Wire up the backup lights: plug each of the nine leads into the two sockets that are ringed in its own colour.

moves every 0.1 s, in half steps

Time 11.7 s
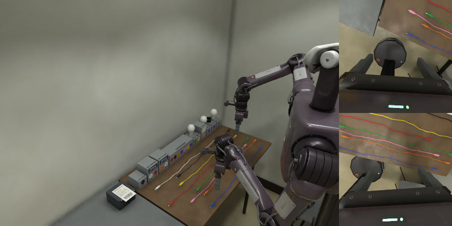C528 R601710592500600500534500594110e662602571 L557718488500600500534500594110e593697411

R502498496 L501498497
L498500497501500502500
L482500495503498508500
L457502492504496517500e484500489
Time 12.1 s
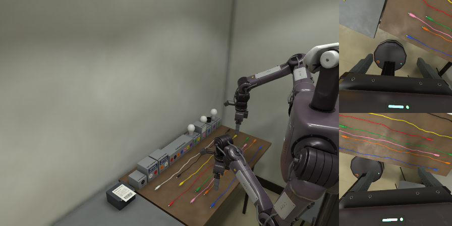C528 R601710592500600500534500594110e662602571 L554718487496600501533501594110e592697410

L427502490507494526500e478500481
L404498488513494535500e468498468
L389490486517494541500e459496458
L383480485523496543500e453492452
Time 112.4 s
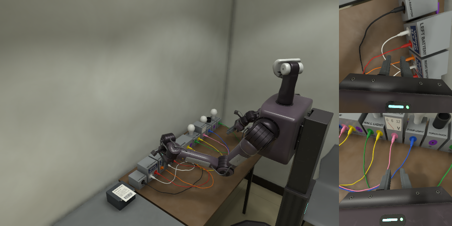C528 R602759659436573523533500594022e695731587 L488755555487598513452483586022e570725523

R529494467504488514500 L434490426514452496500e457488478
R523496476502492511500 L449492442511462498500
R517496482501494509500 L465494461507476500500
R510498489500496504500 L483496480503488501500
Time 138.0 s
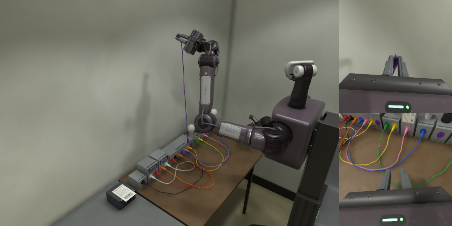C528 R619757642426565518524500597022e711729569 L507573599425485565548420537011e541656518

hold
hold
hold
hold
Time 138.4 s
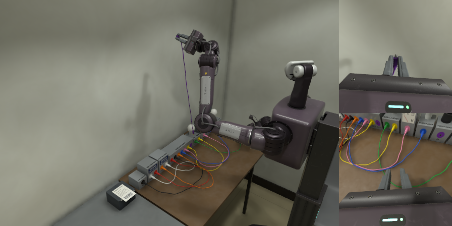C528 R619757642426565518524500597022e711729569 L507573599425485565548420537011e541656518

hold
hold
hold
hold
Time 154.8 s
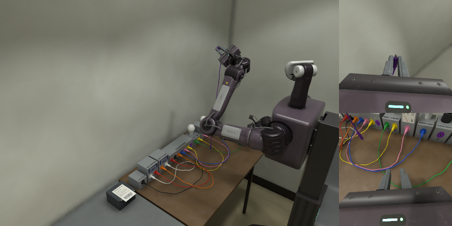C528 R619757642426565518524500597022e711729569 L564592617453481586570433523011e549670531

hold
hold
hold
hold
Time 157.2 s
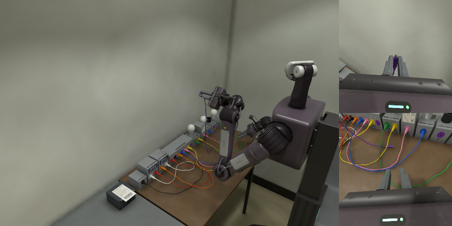C528 R619757642426565518524500597022e711729569 L539643575427506568543426552011e567719508

L440588432490474473500
L439590430490474473500e548536467
L440592432491474475500e544530465
L441592433493474474500
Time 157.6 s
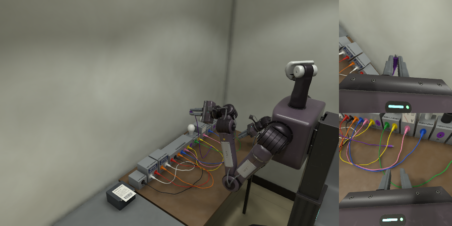C528 R619757642426565518524500597022e711729569 L523666558418528550513425564011e577728499

R498500497500502500500 L441594433494476473500
R490500495501510497500 L445596433497476473500
R480502491498522494500 L452596433500474474500
R468504487496534491500 L461598428500474474500e528510444
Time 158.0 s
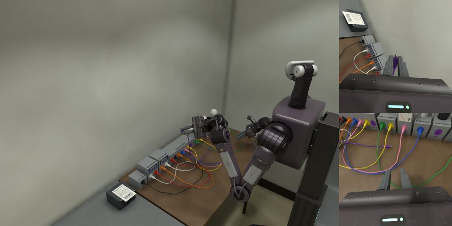C528 R615758642431567526535500594022e708729566 L511688544418546533485426566011e584732486

R460506485496542491500 L470598427498474475500e536510456
R464504485496540491500e457502433 L481586436499478477500e534508464
R473502487495534492500e478498462 L490572447499480479500
R475502490496530493500e517498515 L496564453498482482500
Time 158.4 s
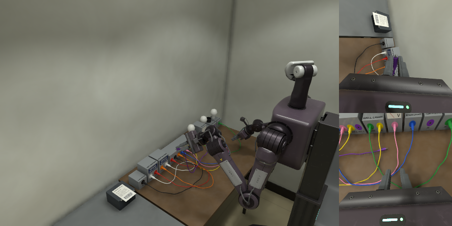C528 R607759639445573541560500580022e700730554 L507707530422560519462431562011e592734477

R475504490496530493500e542500573 L498566456498480482500
R475506487494532494500e538502623 L501568457501476483500
R474506486494532494500e516498658 L500568455501474483500
R473506484491534494500e483488677 L503574453500470481500
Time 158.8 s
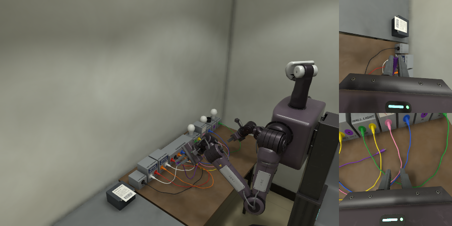C528 R601761635460578548577500564022e707730578 L506723520429570505442438553011e595733468

R471506485491536494500 L509578451501464480500
R471508485491536494500 L513580449501464480500
R472510482490538495500 L516586447503470475500
R470510479490538495500e404464588 L519590448505478471500
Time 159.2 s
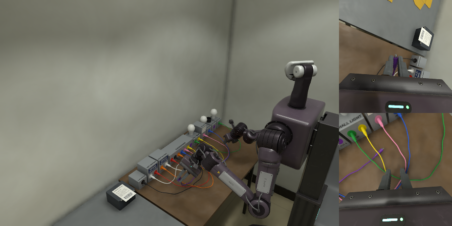C528 R595763633475582552590500543022e691723613 L508739511441580491423448537011e599732462

R468508480491538496500 L523586450508490464500
R468508480489538498500 L525580451510502456500e559524629
R466508477487536499500 L531580452513508449500e529512645
R461512473487540499500 L534584452515510443500e486498630
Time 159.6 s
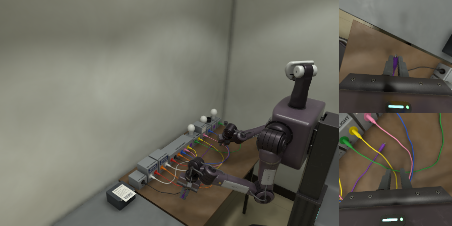C528 R588765629493586550599500514022e673719620 L513758499471596496409474533011e611736487

R456514471486544500500 L535586458515508443500e457490589
R454512473487546501500 L527576471510506460500
R457512470487546501500 L517564478504502481500
R461512473488544503500 L511550484
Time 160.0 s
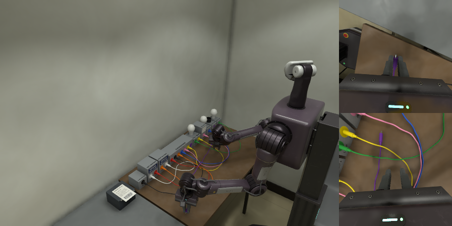C528 R577769623509591540598500479022e655720612 L519776492502600505406500535011e605735498

R463512476489540505500 L508538490
R472510482491530504500 L505526497
R482506487495520503500 L503516501500502500511
R492502495497510502500 L501506502
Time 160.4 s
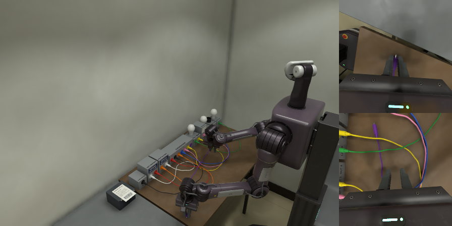C528 R571771619516594531590500456022e645720604 L520783491502600505407501535011e607735495

hold
hold
L502494499
L503476501498500501500
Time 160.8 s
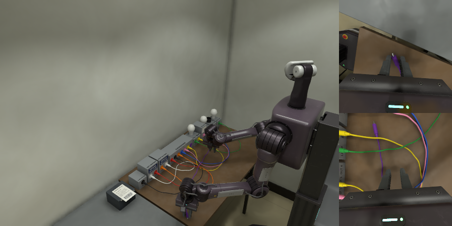C528 R570771619516594530589500455022e644720604 L520783491502600505407501536022e607735495

L504460502493500504500
L503456505478500510500
L504462507464498514500
L506472510462500515500
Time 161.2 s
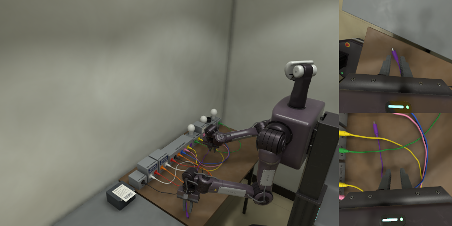C528 R570771619516594530589500455022e645720604 L520775492496599489406500535022e609736485

L506480510465500513500e478494414
L504486507475500509500
L503490505484500505500
L504494502492500503500
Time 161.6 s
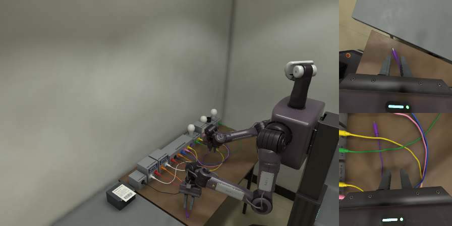C528 R570771619516594530589500455022e645720604 L521771494488594468407500536022e605734470

hold
hold
hold
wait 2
L504498502
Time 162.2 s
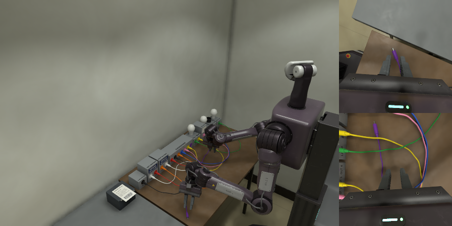C528 R570771619516594530589500455022e645720604 L521771494488594468407500536022e605734470

R506498501 L503496505
hold
L503498501
hold
hold
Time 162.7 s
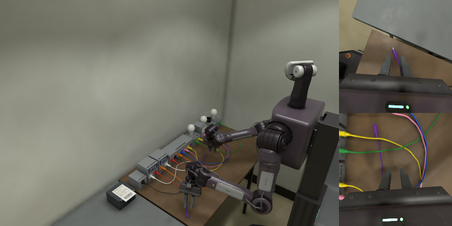C528 R571771619516594530589500455022e645720604 L521771494488594468407500536022e604734470

L502498499500492500497
L501500497500484500500
L501500497500476500500
L501502494500468500500
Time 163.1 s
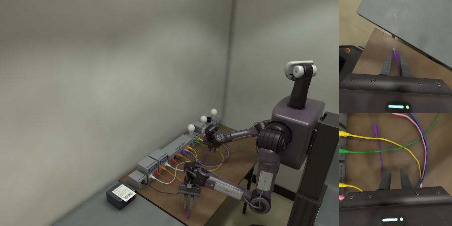C528 R571771619516594530589500455022e645720604 L521772494493594467402500522019e603734471

L500502496501466502500
L501502494500466500500
L501506494498468501500
L500516496498472501500
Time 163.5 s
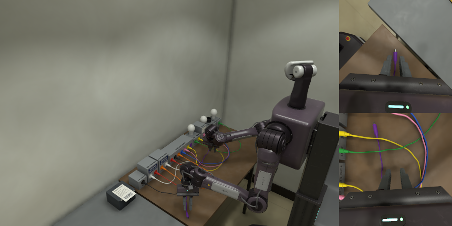C528 R571771619516594530589500455022e645720604 L520773493500594466400500499019e600734472

L501530497500482500500
L503542501
L503540501
L504532500
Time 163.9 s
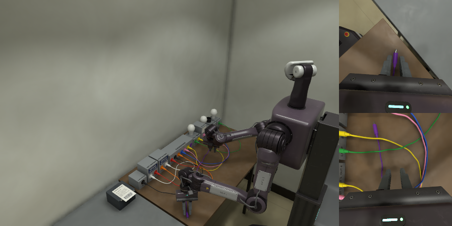C528 R571771619516594530589500455022e645720604 L520782492503594466400500491019e599734471

L504516500
hold
hold
L502500499500500500481
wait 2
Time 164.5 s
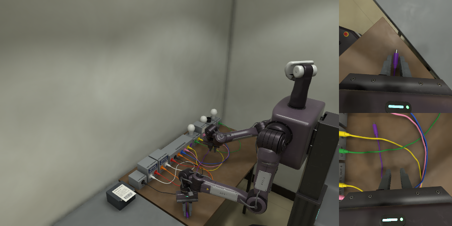C528 R571771619516594530589500455022e645720604 L520783492503594466400500491019e599734470

hold
hold
hold
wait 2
R498500501 L501482497
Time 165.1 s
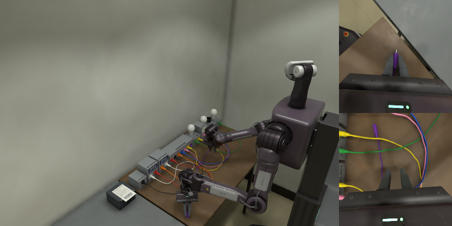C528 R571771619516594530589500455022e645720604 L520783492503594466400500491011e599734470

R493500504 L496460493
R490498506 L489442486501504502500e494502516
R488498508501498502500 L484438475500506500500
R488498510 L473454458500512500500
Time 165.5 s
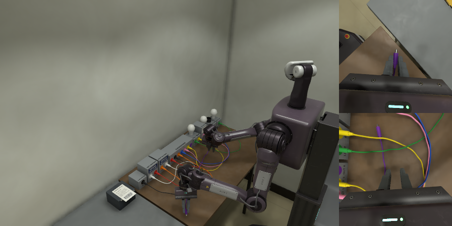C528 R568771621515594531589500455022e643720602 L517773489502594466400500493011e598734473

R485498510 L460476445500520500500
R484498508 L456488438498522501500
R485498510 L455492436498522501500
R488498508 L456490438500522500500
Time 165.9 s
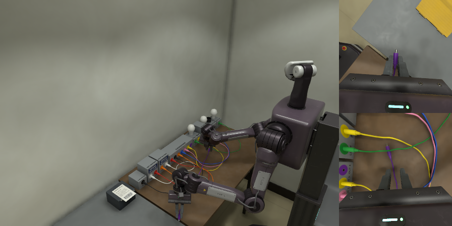C528 R564771623515594531590500456022e639719600 L507769476497594466400500509011e594733470

R493498507500498500500 L459492443500520500500
R494498506 L469494456499516503500
R498498504 L478494469499512503500
R501498502 L490494485
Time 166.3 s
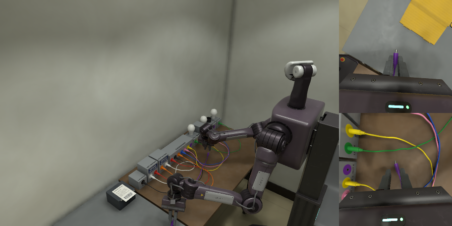C528 R562771624515594531590500456022e637718599 L500768466492594467402500522011e590732468

hold
L503498501
hold
R504500500501498502496
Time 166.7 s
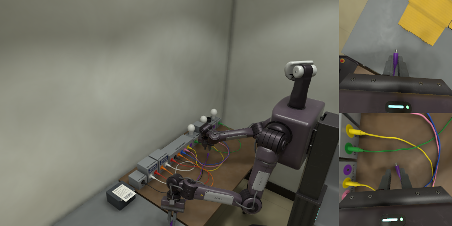C528 R562771624515594531590500456022e637718598 L499768465492594467402500522011e590732468

R506506498501492502500
R508516497500484500500
R507530496500476500500
R508542495500474500500
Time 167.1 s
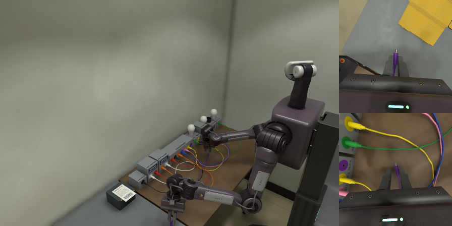C528 R563775623511594533594500467018e641721597 L499768465492594467402500522011e590732468

R507544496500482500500
R503538498
R502522499
R502506499499500503482
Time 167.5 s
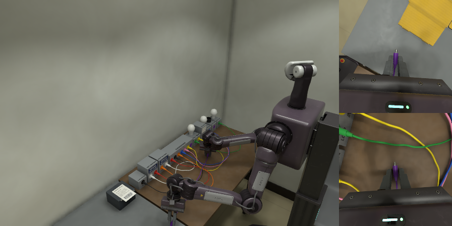C528 R563783623509594533597500475018e642723592 L499768465492594467402500522011e590732468

hold
R503502501500500500500
hold
R503500501 L502496503
